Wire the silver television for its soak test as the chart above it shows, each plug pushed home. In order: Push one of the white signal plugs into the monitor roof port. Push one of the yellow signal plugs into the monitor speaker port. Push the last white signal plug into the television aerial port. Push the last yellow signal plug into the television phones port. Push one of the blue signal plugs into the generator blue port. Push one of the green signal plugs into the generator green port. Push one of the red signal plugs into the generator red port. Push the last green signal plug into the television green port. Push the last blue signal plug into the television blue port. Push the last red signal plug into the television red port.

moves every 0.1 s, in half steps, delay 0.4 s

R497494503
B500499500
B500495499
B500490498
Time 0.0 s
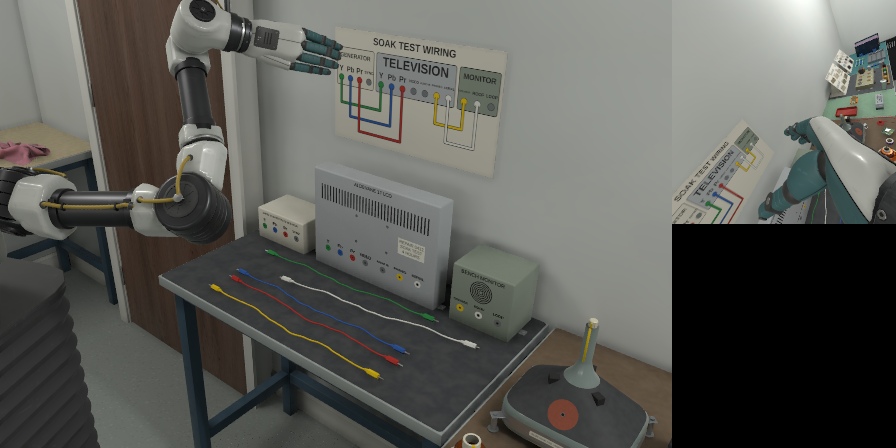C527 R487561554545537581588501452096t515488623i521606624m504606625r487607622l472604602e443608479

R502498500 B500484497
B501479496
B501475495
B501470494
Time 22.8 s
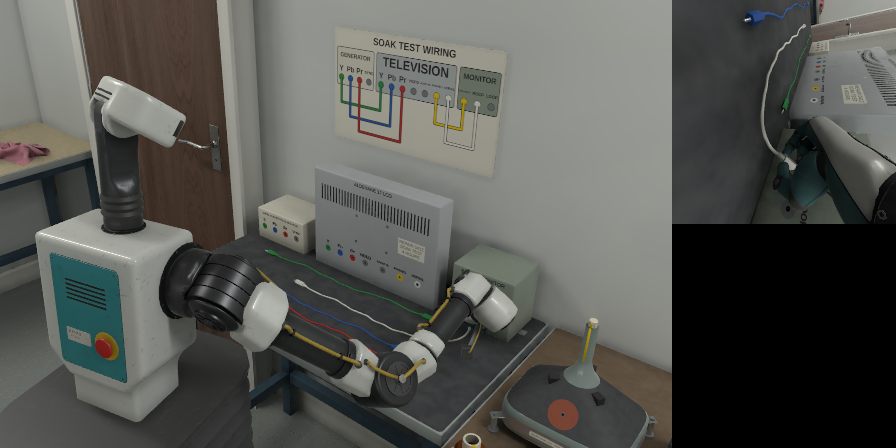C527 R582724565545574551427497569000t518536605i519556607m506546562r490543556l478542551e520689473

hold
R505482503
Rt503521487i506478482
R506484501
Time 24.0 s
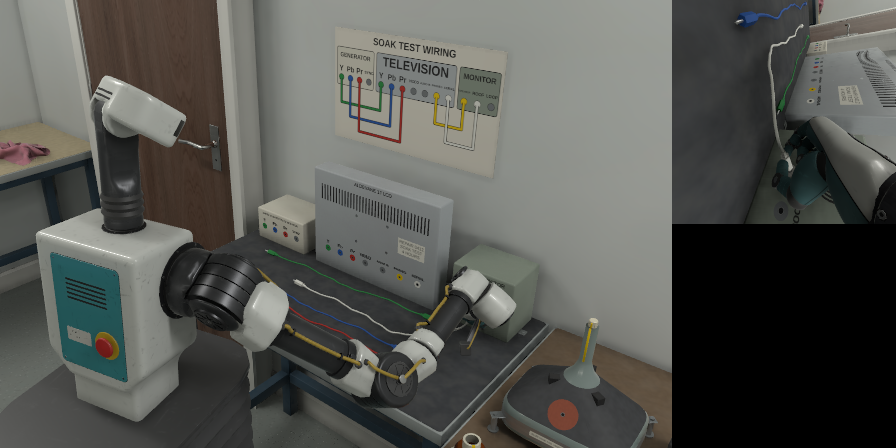C527 R581723566545574551427497569000t520537605i519556608m506546562r490543556l478542551e520689473

hold
hold
hold
R500492500t501514493i504484489
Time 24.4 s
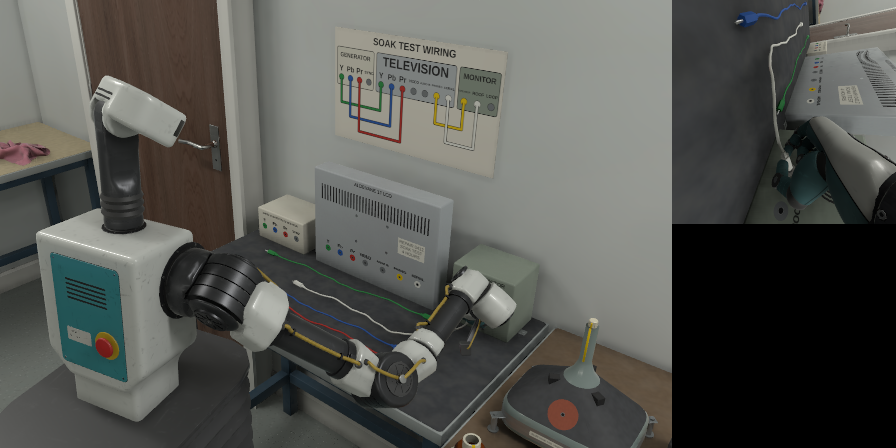C527 R581723566545574551427497569000t520537605i519556608m506546562r490543556l478542551e520689473

R498496500t500503499i501495498
R496496499t500499500i500501500
R497494497t500497500i500503500
R499496494502500498500t500496500i499505500
R500496492503500497500
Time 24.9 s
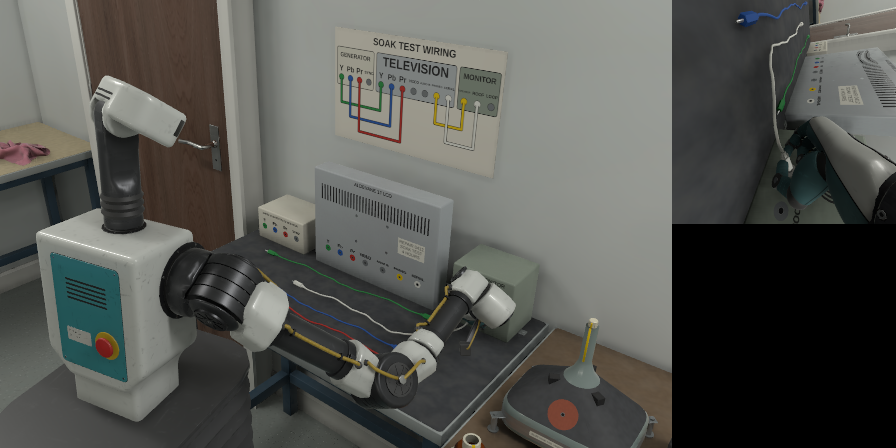C527 R581723566545573551428497569000t519536605i518556608m506546562r490543556l478542551e520689473

R500496492t501498500
Rt500501500
Rt500502499
hold
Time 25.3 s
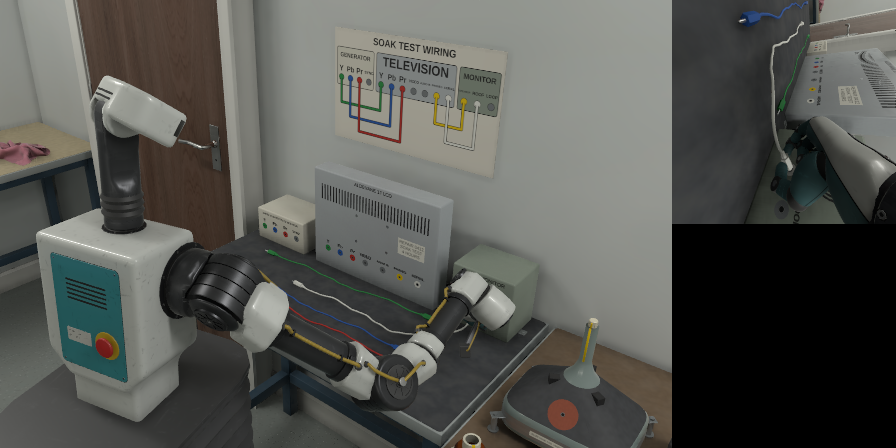C527 R581723565546572552428497569006t519532606i518561608m506546562r490543556l478542551e520689471

Rt498504501i501494500m500498512r500497510l501497509
hold
Rt498503501i500499499
Rt499498500i500498499
Rt501507495i502490494m500500499r500500499l500501499
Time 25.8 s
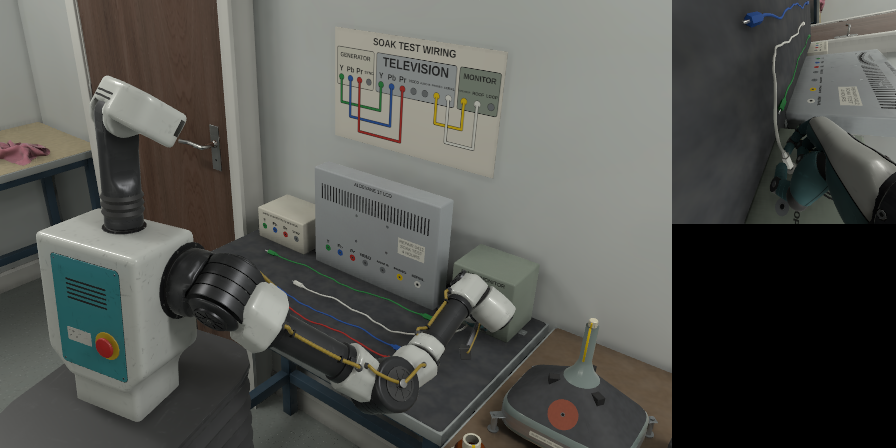C527 R582723564547571552428497569006t520533605i518562608m506546562r490543556l478542551e520689470

Rt502516490i504481488m500500497r500500497l500500498
Rt503523485i505477483l501500497
Rm500500497r500500497l501500497
Rt504522486i505478483m500500497r500500497
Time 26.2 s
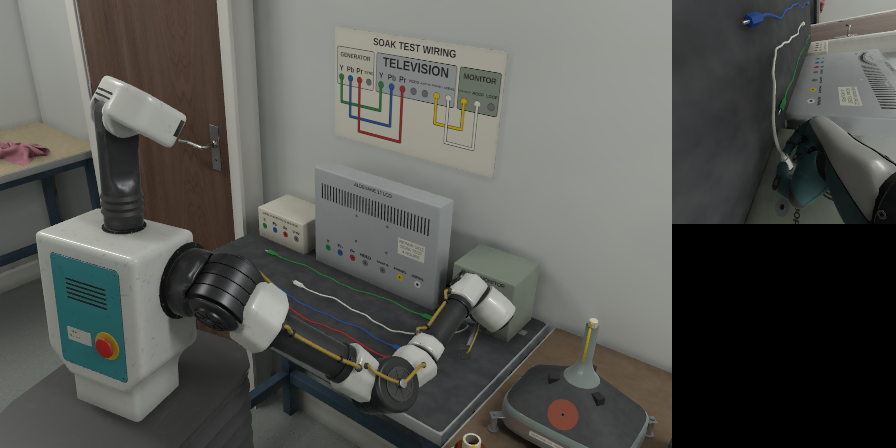C527 R581723564547571552428497569001t518535606i518560608m506543574r490540566l479539559e520689470

Rt503518489i504481487m500500497l501500498
Rt502514492i503484490m500500497r500500497l500500498
Rt502510495i502488493m500500497l500500498
Rt502509496m500500497r500501497l500500498
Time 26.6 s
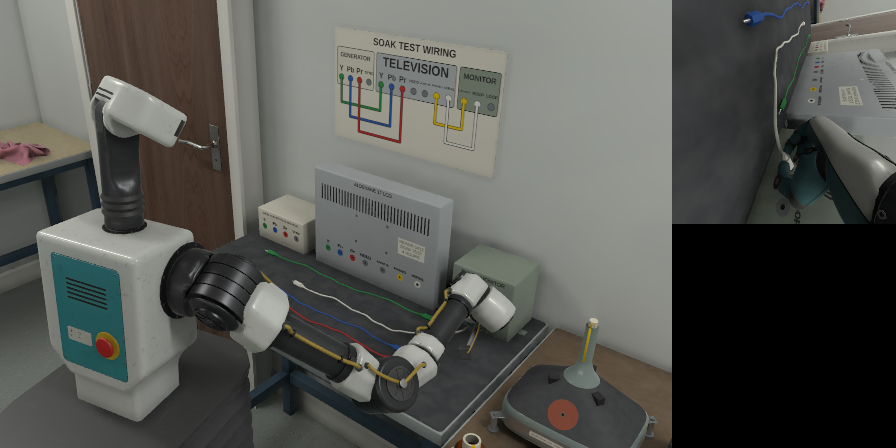C527 R582723565547572552428497569000t517537605i519556607m506543571r490540562l479539556e520689470

Rm500500497r500501497l500501498
hold
Rt502512493i500486490m500501498r500501498l500501499
Rt502515491i500483488l500501499
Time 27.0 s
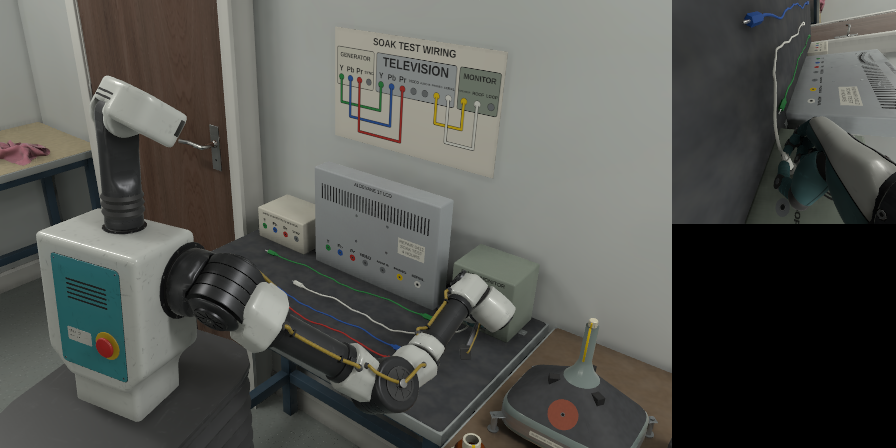C527 R582723564547572552428497569000t517537605i519557608m506543567r490540559l479539554e520689470

Rt503516491i501482487r500501499l500501499
Rm500501499r499502499l500501499
hold
Rl500501500
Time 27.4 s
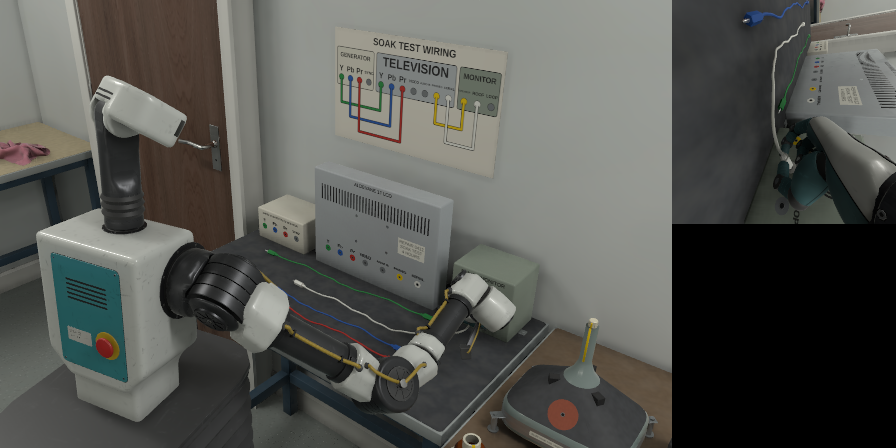C527 R582723564547572552428497569000t518537605i520557608m506544564r490541557l479540552e520690470

hold
hold
R505490505
R511486513498500498500
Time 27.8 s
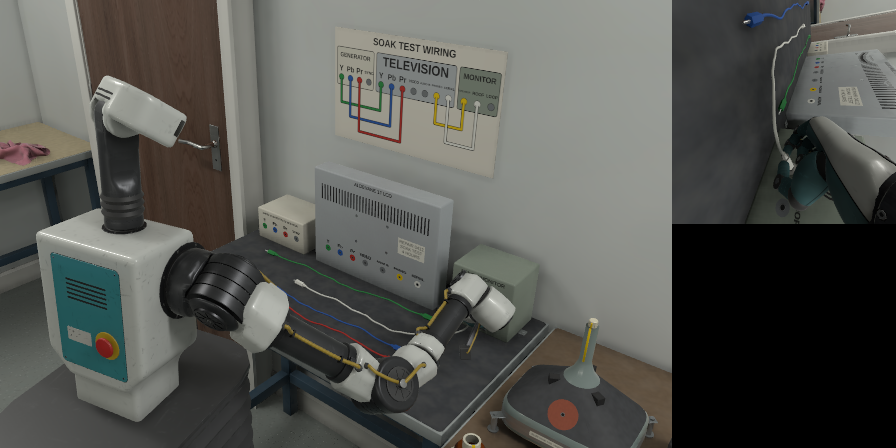C527 R581723564547572552428497569000t518537605i519556608m506545563r490543556l478541551e520690470

R513486515490500488500t503517491i504481487
R511488515483500476500t503519489i504479484
R510488512478500469500t503522487i505477483
R506488510477500466500
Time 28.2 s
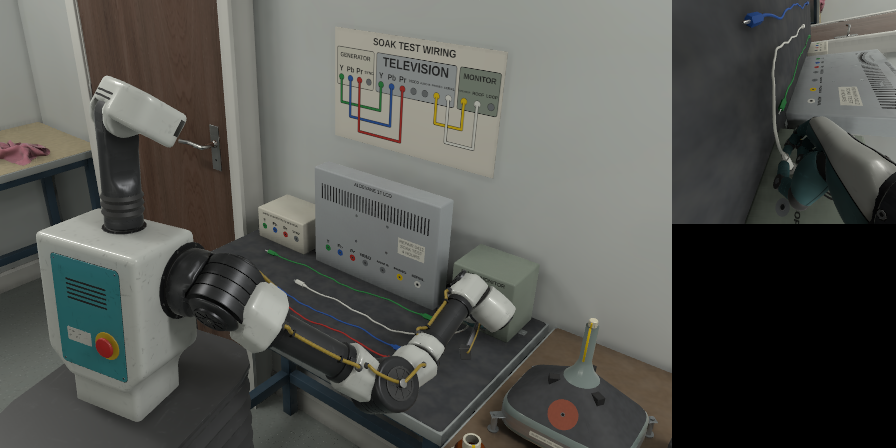C527 R582723565546572552428497569000t518537604i519556608m506545563r490543556l478542551e520689472

R506488510479500465500
R506488510482500469500
R508488508498500489500
R510488508518500510500
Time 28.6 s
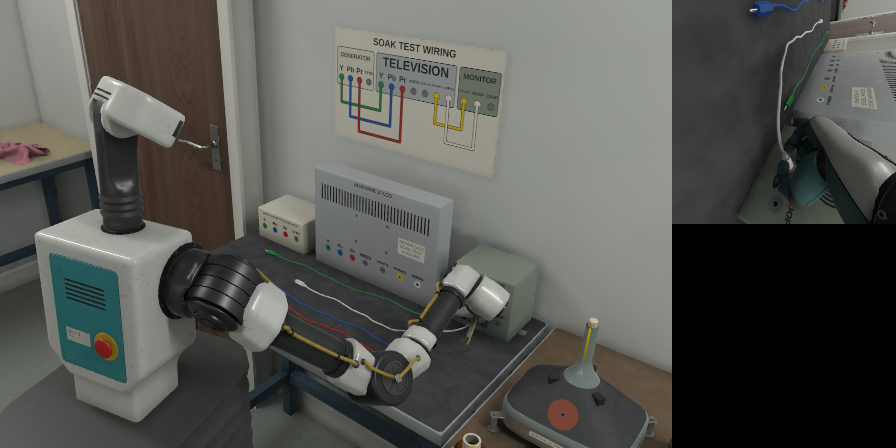C527 R583722566555571544428514568000t519537604i519556607m506545563r490543556l478542551e518691477

R510488508528502523500
R510486508529502525500
R510486508531502527500
R510486508527502525500
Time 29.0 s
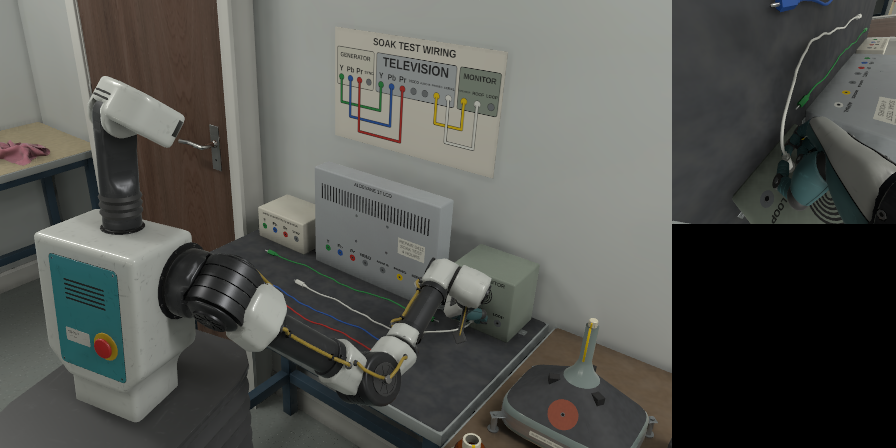C527 R583722566565566539430531565000t519537604i519556607m506545563r490543556l478542551e515693478

R510486510519500517500
R508486510
R503488505
R498490500
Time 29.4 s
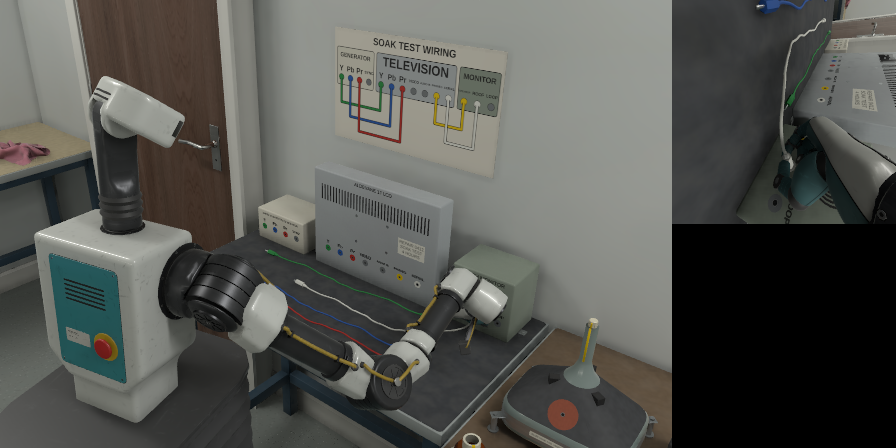C527 R583723566552568551427504569000t518537603i519556607m506545563r490543556l478542551e519690473

R497490497
hold
hold
Rt503516491i504482488
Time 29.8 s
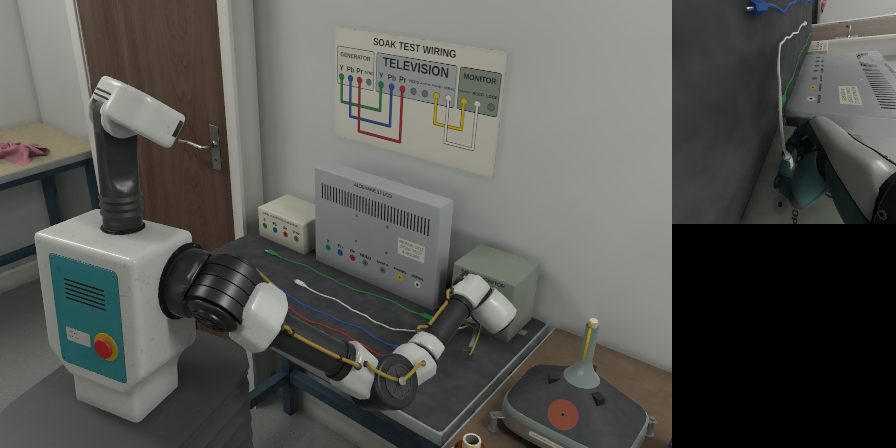C527 R583722566549568555427497568000t517538604i519556608m506545563r490543556l478542551e520689471

Rt501506497i501493496
Rt500499500i500501500
Rt500497500i500503500
Rt501495500i500504499
Rt501491503i499507499m500499505r500498504l501498503
Rt501495502i499507499m500498507l500499503
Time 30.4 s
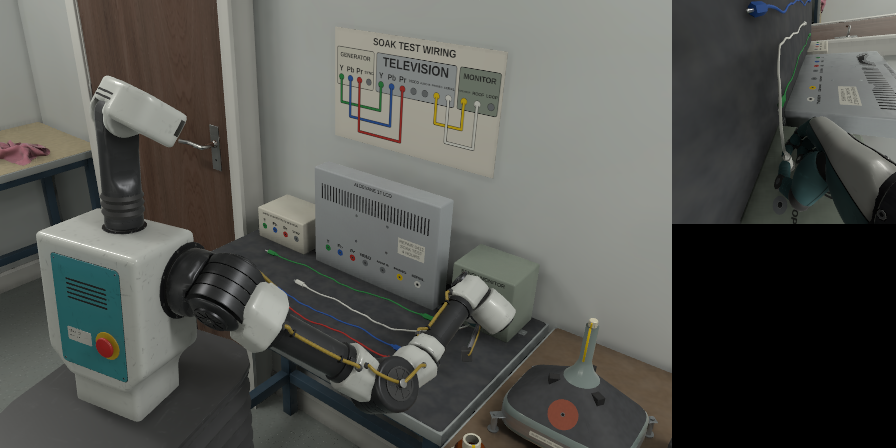C527 R583722566549568555427497569000t516537604i518558608m506545563r490543556l478542551e520690470

Ri499504500m500499508r500498507l500499504
Ri499500500m500500506r500500504l500499502
R495490497i500498500m500500505r500500502l501498504
R491482494r500500502
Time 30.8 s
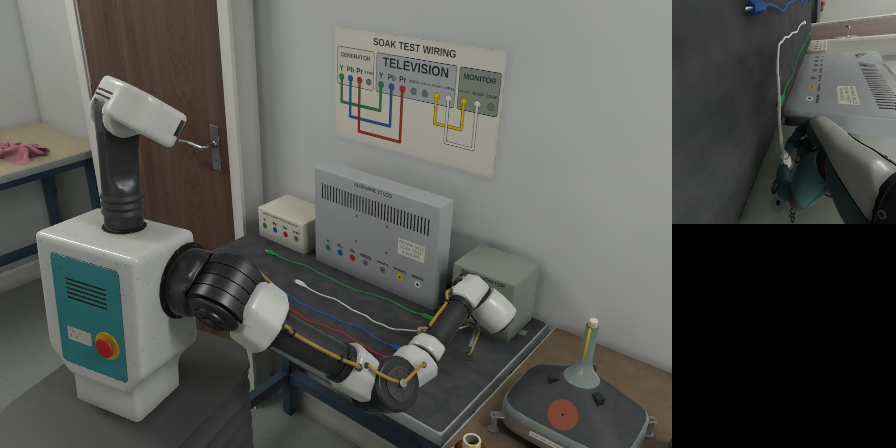C527 R583722566549568555427497569011t517529606i518565608m506544567r490542558l478541553e520689470

R486470489497504503500l501499503
R482464482494506507500r500500502
R474462472490512510500r500500502l500500502
R469466464485518513500
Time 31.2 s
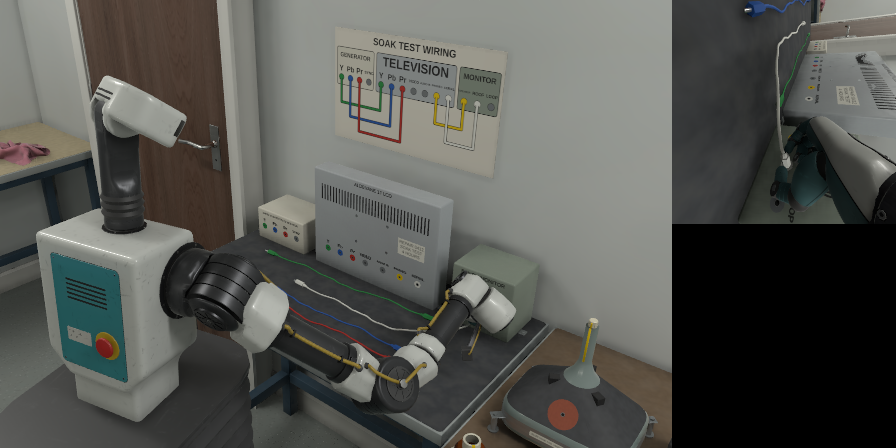C527 R583721565549568555427497569010t518529606i517565608m506544573r490541562l478539556e520689470

R466474460487526513500
R466482460492532510500r500499501
R464488461496536507500
R463492463501536506500
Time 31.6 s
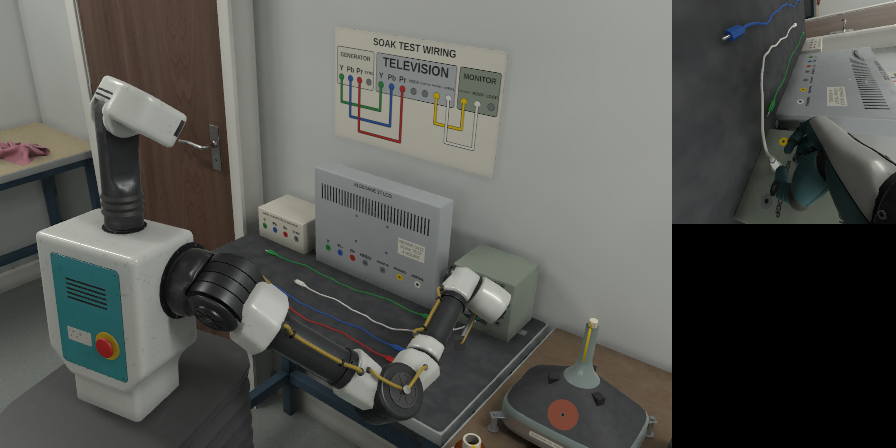C527 R578714560548575546434497575010t518529606i518565608m506543574r490541565l478539559e521688461

R463494463501538504500
R465494465501538504500
R465492465501538504500
R465494464499538504500
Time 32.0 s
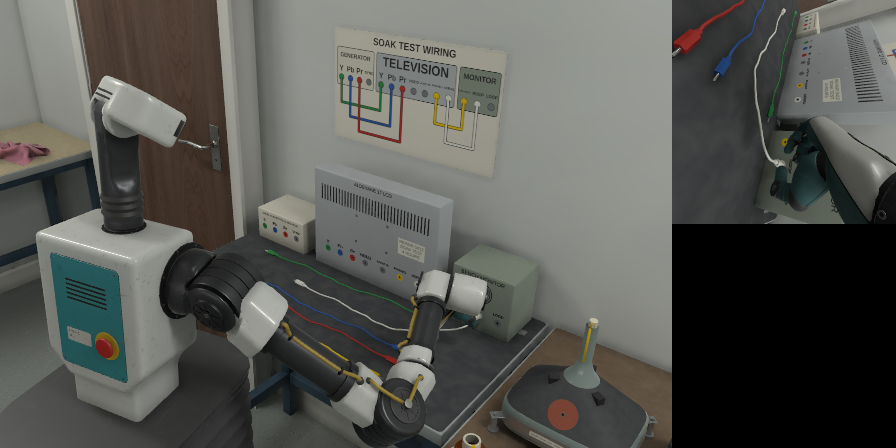C527 R571712551553579531454497589010t518529606i518565608m506543574r490540566l478539560e520687448

R465494464500538502500
R467494466500538502500
R465494465502538502500
R467494464501538504500
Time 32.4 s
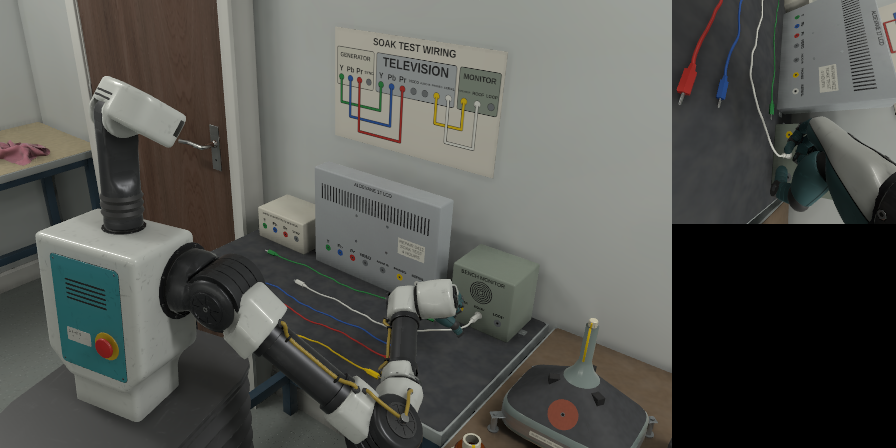C527 R565712544557580518476495597010t518529606i518565608m506543574r490540566l478539560e518688440

R467494464499540504500
R467494464499538504500
R465494465500538502500
R465494464500538502500
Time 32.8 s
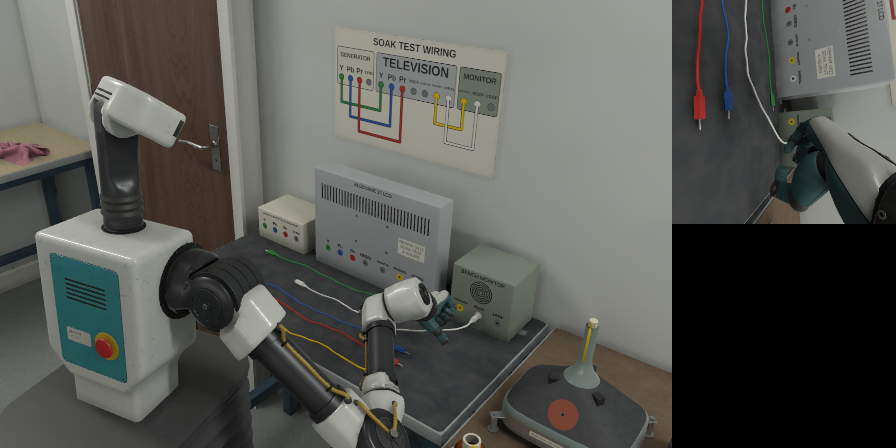C527 R559711536558582503503495600010t518529606i518565608m506543574r490540566l478539560e513692437

R465494464499538504500
R467494464499538504500
R467494466499538504500
R468496468497536503500
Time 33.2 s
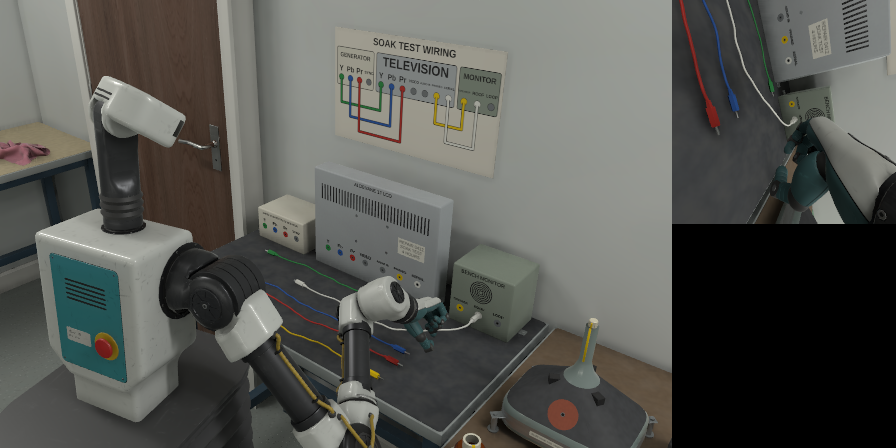C527 R551710526554583486534495594010t518529606i518565608m506543574r490540566l478539560e500704442

R475496476498528502500
R481496483498518502500
R490496492
R496496499500504500500
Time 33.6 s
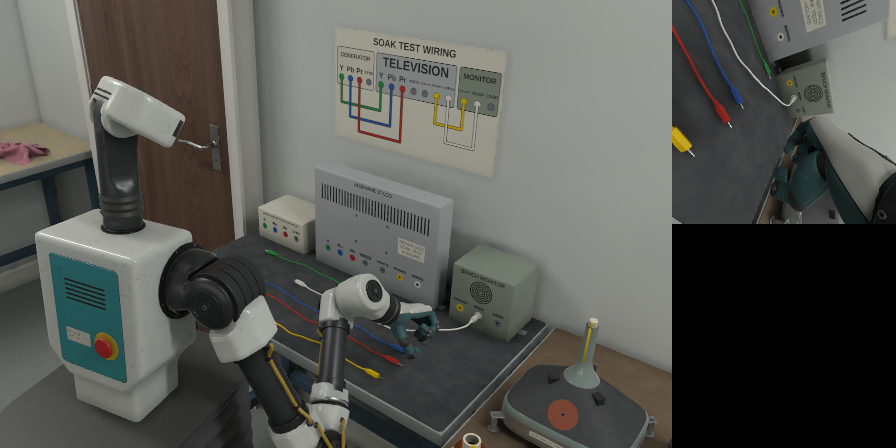C527 R544710518545585472558496581010t518529606i518565608m506543574r490540566l478539560e487713451

hold
hold
hold
hold
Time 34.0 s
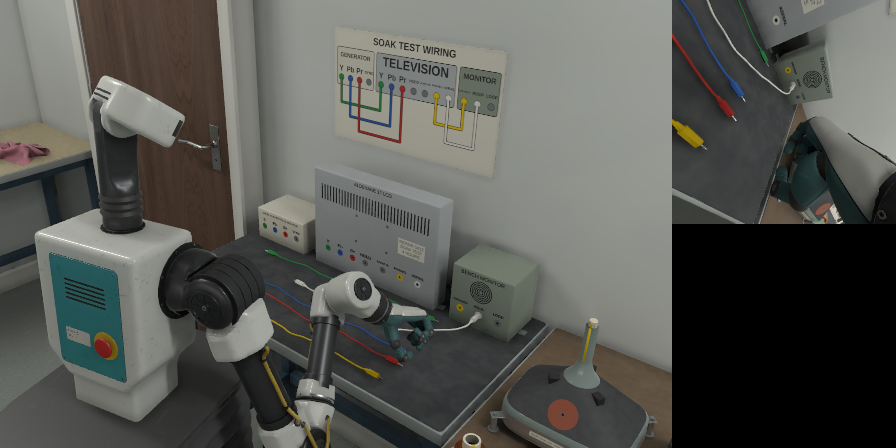C527 R542710516542585468565497576010t518529606i518565608m506543574r490540566l478539560e483715455

hold
R498498502
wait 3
B500504500
B500517500
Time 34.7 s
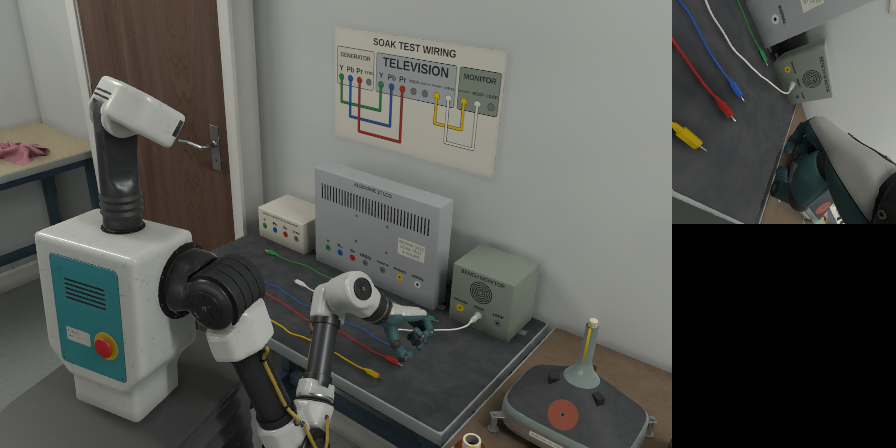C527 R542710516542585468565497576010t518529606i518565608m506543574r490540566l478539560e482715455

B499533501
R488492506 B499545501
B499548501
B499544500
B500530500
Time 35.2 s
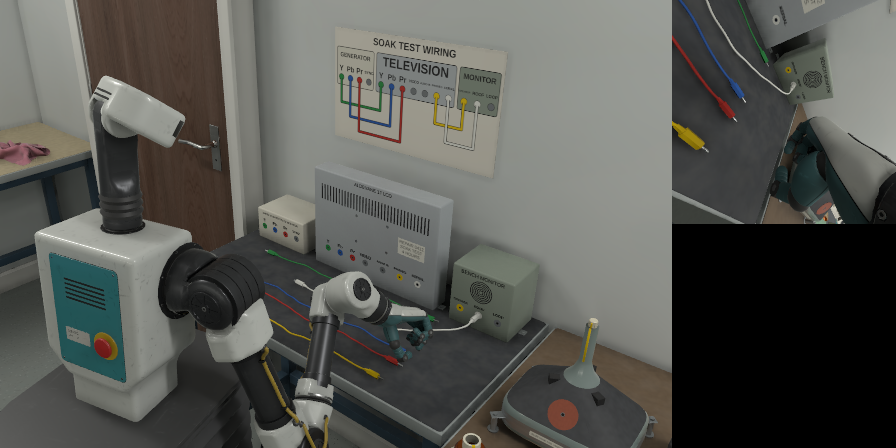C527 R541710517541585468565497576010t518529606i518565608m506543574r490540566l478539560e480716457

hold
hold
hold
hold
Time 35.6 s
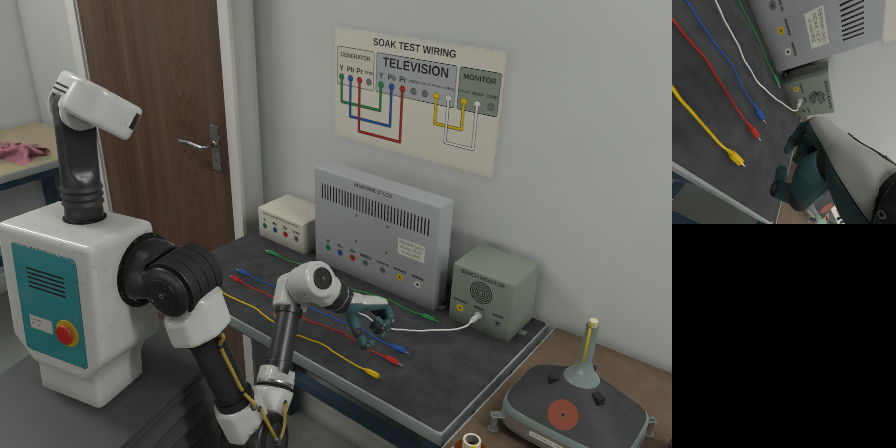C527 R519709527542585468565497576010t518529606i518565608m506543574r490540566l478539560e460715465

hold
hold
hold
hold
